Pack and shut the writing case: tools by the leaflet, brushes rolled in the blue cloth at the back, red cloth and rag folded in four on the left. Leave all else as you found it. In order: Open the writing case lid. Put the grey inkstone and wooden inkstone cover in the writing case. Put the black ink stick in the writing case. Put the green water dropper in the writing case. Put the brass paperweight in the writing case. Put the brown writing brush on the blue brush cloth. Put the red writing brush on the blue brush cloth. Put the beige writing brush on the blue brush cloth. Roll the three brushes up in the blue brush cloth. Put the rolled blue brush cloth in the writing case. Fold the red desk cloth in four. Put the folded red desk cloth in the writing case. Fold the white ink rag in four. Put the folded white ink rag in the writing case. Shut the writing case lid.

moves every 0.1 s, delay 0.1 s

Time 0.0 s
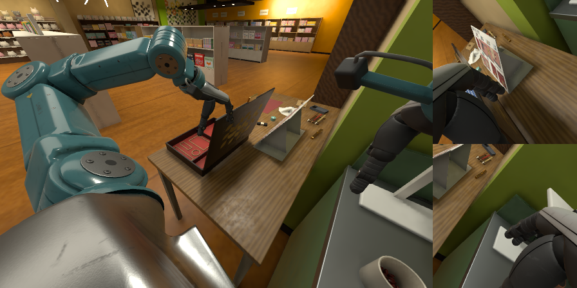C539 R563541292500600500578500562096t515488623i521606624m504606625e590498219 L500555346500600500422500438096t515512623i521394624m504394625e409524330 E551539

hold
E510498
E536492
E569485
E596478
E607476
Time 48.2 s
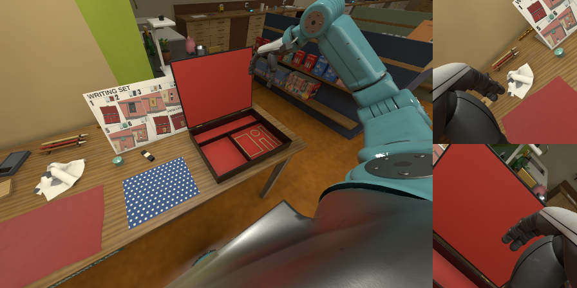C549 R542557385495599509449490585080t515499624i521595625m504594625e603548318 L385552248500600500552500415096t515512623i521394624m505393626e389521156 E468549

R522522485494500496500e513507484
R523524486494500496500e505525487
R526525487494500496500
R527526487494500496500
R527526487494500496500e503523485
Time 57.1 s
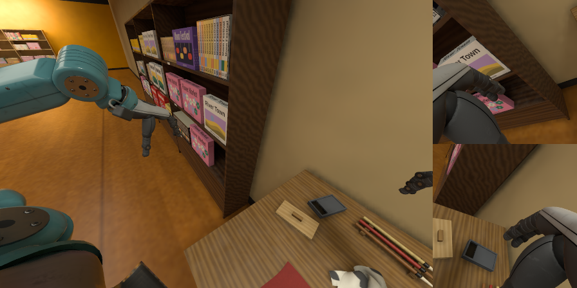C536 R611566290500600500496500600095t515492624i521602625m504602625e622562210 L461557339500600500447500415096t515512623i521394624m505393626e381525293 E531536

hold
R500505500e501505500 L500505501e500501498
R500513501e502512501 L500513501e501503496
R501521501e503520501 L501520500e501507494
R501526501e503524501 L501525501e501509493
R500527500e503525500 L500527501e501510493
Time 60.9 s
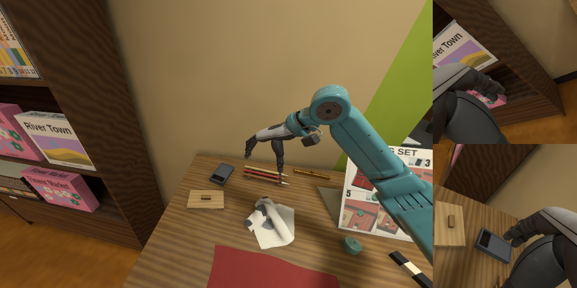C532 R537567341499600500426500567095t515492624i521602625m504602625e603563298 L396558267500600500524500403096t515512623i521394624m505393626e379519175 E486532

Le489522509
Le491520509
Le492519509
Lm500501500e493516508
R498500503t500499500i500501500m500501500 L502501506t500495501i500506501m500507499
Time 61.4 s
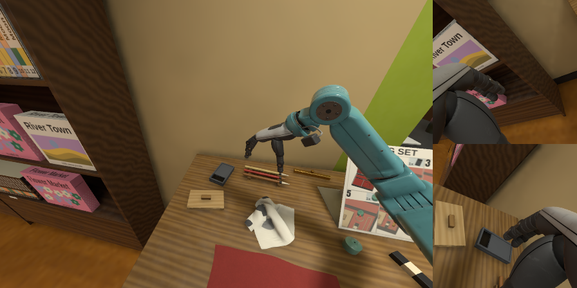C532 R537567341499600500426500567095t515492624i521602625m504602625e604563297 L397557267500600500524500403096t515512623i521394624m505393626e374530179 E486532

R495502506500499500500 L505503516500501500500t500489501i500511501m500512499
R492504511500498500500m500501500 L507505526500502500500t500488501i500512501m500512500
R490505514500498500500 L509506533500503500500t500487500i500512500m500513500
R489506516500498500500 L512507537500503500500t500488500i500511500m500513501
R488507517500498500500 L515508539501503501500t500488500i500511500m500512500
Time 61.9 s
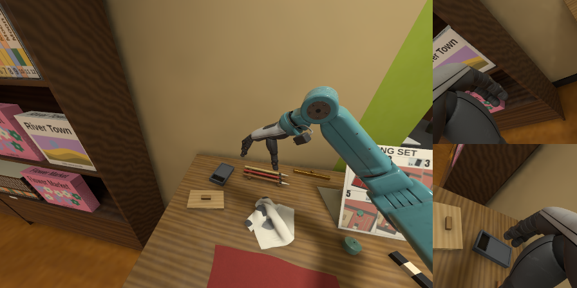C532 R534568345499600500424500565096t515491624i521603625m504603625e600564300 L399560277500600499522499402076t515499624i521408626m505408625e368536195 E486532

R488508518500497500500 L518510540501504501500t500487500i500511500m500512500
R488508518501497500500 L519510540500504500500t500489500i500511500m499512500e501515553
R488509517501497500500 L520510539500504500500t500491500i500505500m499505500
R488510517500497500500 L522510538501504500500t500498500i500505500m500504500
R488510517500497500500 L523512537501504500500t500498500
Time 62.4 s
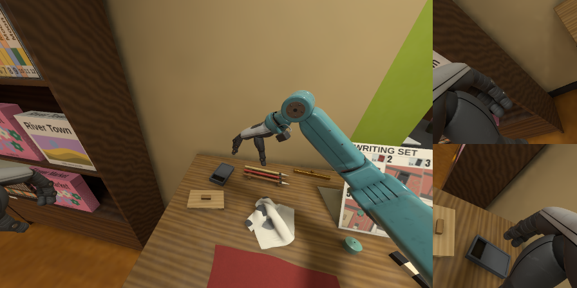C532 R527572354500600500421500562096t515491624i521603625m504603625e593565304 L409564298500600499515499401041t515482624i521425626m504426625e367544224 E486532

R489511516500497500500 L524513536501504500500t500498499i500504499m500503499
R489511516501497500500 L526514534501504500500t500490498i500507498m500505499
R489512516501497500500 L527515533501504500500t500498500i500502500m500501500
R490512516501497500500 L529515531500503500500t500495500i500503500m500502500
R490513516500497500500 L531515528500503500500t500504501i500496501m500498501
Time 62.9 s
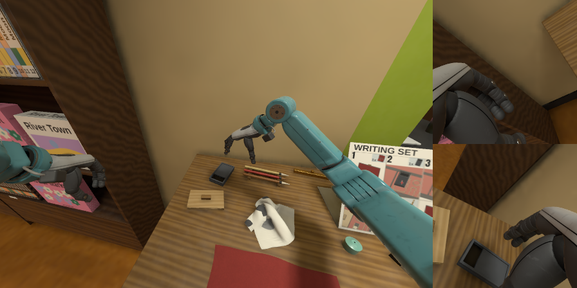C532 R521578363500600500418500557096t515491624i521603625m504603625e585566307 L422571317500600500508500400029t515475623i521431624m504430625e375551245 E486532

R490514516500497500500 L535514524
R490514515500497500500 L537515521501502500500
R490514514501497500500 L538514519501502500500i500499500m500499500e524505527
R490515514501497500500 L539515517501502500500e524504525
R491515514500497500500 L540514515501502500500
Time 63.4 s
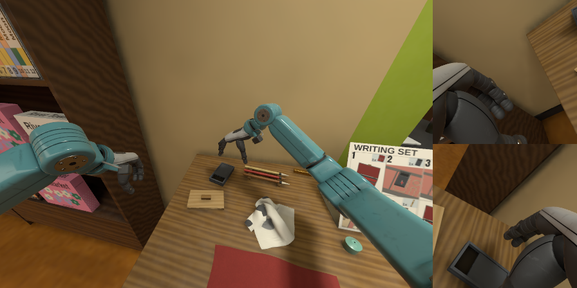C532 R516585371500600500415500552096t515491624i521603625m504603625e577566310 L441579330500600500504500400035t515478624i521428625m504428626e387555262 E486532

R492516514500497500500 L540515514500502500500
R492516514501497500500 L540516514500502500500
R492517514 L540517514500502500500
R492517513 L539518513501502500500
R493518512500500500500 L538518514501502500500
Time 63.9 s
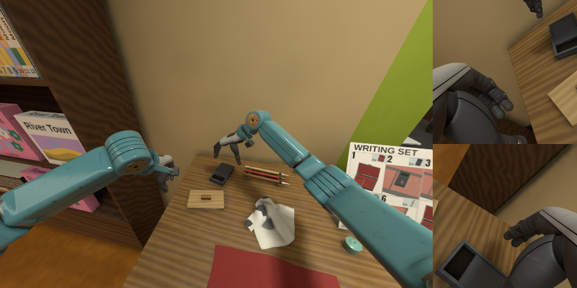C532 R511594379500600500412500548096t515491624i521603625m504603625e569566312 L462587337500600500500500400036t515479624i521428625m504428625e403558274 E486532

R494519510 L537519515500502500500e530503514
R494520510 L536521515500502499500e530500512
R495519509 L533522515e529503509
R496517508 L528523514e528506507
R497515506 L522521511
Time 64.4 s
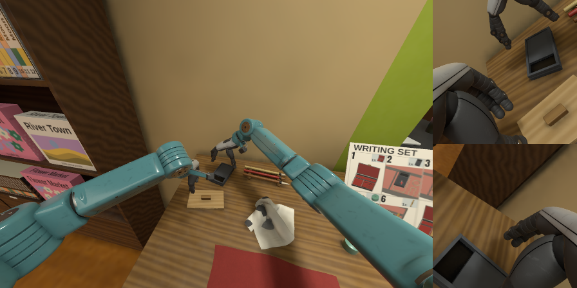C532 R508604385500600500412500548096t515491624i521603625m504603625e561565313 L481598345500600500497500400036t515479624i521428625m504428625e419561281 E486532

R497512505 L517517509
R498507503 L511511505
hold
hold
L500500500
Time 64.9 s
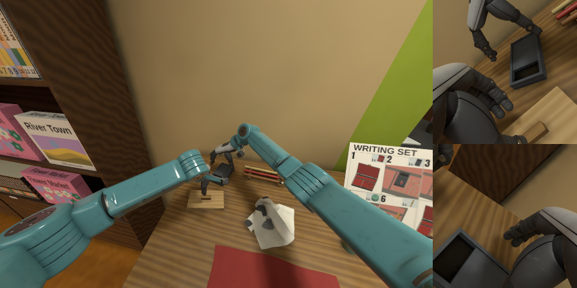C532 R507609387500600500412500548096t515491624i521603625m504603625e557565313 L489606349500600500497500400036t515479624i521428625m504428625e428563282 E486532

R500503500 L500503500
R500507500 L500507500
R499510499 L500511500
R500512499 L500513500
R500513499 L501514500
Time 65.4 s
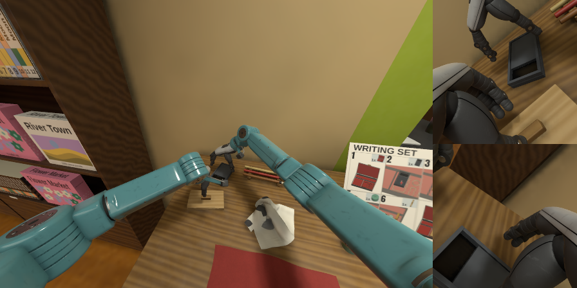C532 R507612387500600500412500548096t515491624i521603625m504603625e557566313 L489609349500600500497500400036t515479624i521428625m504428625e428565282 E486532

R500513499 L501514500
R500513499 L501515500
R500513499500501501500 L500515500
R500510500 L500511500
R500507500 L500507500
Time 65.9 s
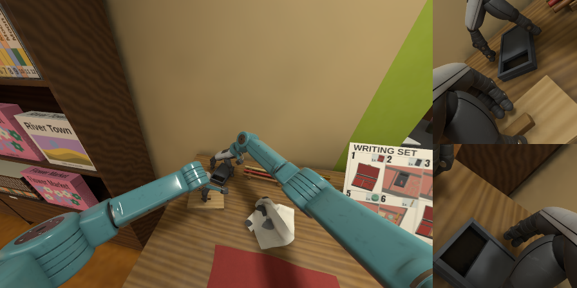C532 R507619386500600500412500548096t515491624i521603625m504603625e556569311 L489616349500600500497500400036t515479624i521428625m504428625e429569281 E486532

L500504500
hold
hold
Rt500504500i500499500m500497500 Lt500497500i500502500m500503500
Rt500509500i500493500m500492500 Lt500495500i500505500m500505500
Rt500512500i500489500m500488500 Lm500505500
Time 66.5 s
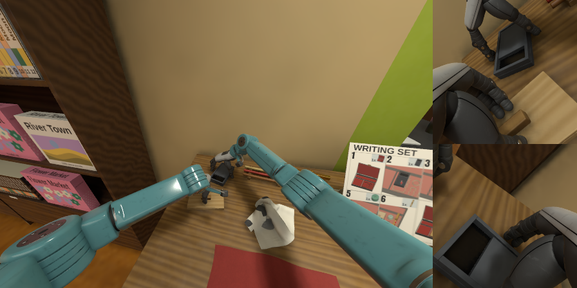C532 R507620386499600500412500548095t515492624i521602625m504602625e556569311 L489618349500600500497500400035t515478624i521428625m504428625e429570280 E486532

Rt500512500i500489500m500488500 Lt500495500i500505500m500505500
Rt500506500i500490500m500490500 Lt500496500i500505500m500505500
Rt500499500i500496500m500495500 Lt500496500i500505500m500505500
Rt500508500m500498500 L500500500t500496500i500505500m500505500
R500500500t501523499i499490500m500495499 Lt500496500i500505500m500505500
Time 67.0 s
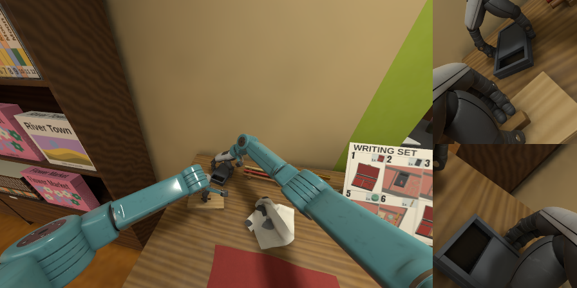C532 R507620386499600500412499548072t515501624i521589626m504589625e556569311 L489618349500600500497500400020t516472624i521436625m504436626e429570280 E486532

Rt502537496i499482499m500491499 Lt500496500i500505500m500506500
Rt502540494i499478498m500488498 Lt500495500i500505500
Rt502537494m500487498 Lt501487496i500508497m500504498
Rt502534495i500479498 Lt502474489i499515493m500508495
Rt501531496i500481499m500488499 Lt503470486i499517491m501509494
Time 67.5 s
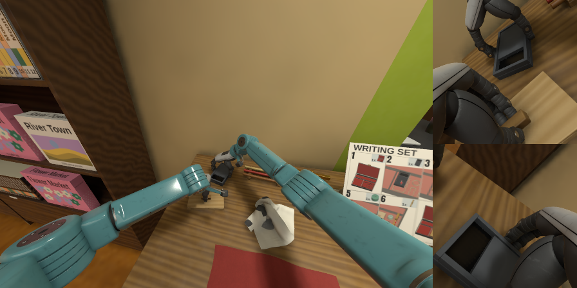C532 R507620386499600500412500548069t515505624i521589625m504589625e556569311 L489618349500600500497500400012t516468625i521441626m504441626e429570280 E486532

Rt501529497i500483499m500489499 Lt503474489i499516493
Rt501526498i500484500m500490499 Lt503472488i499519492m501511495
Rt501524498i500486500m501491499 Lt503470486i498521491m500512495
Rt501523498
Lt503470487i499520492
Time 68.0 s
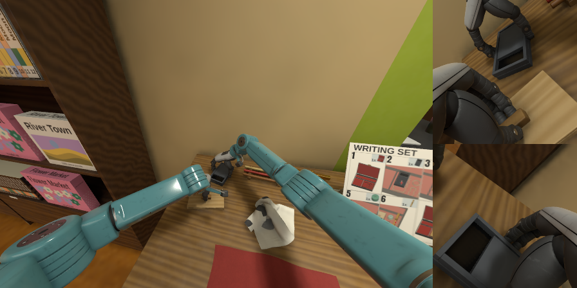C532 R507620386500600500412500548069t515505624i521589625m504589625e556569311 L489618349500600500497500400010t516466624i520441625m505441625e429570280 E486532

Rt501524498 Lt503471488m500509496
Lt502472488i504520492
Lt501473489i504519492m501508497
R500499500 Lt500476490i503518493m501507497
R500497500 L500497500t499477491i500517493
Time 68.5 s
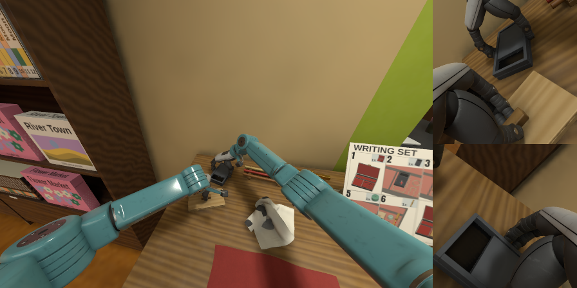C532 R507620386499600500412500548069t515505624i521589625m505590625e556569311 L489618349500600500497500400009t517466624i520441625m503443625e429570280 E486532

R500493500 L500493500t499478492i500516494
R500487500 L500488500t499479492i500515494m501507497
R500483500 L500486499
R500481500 L500485499i500513495
R499481500 L500485500e499490504
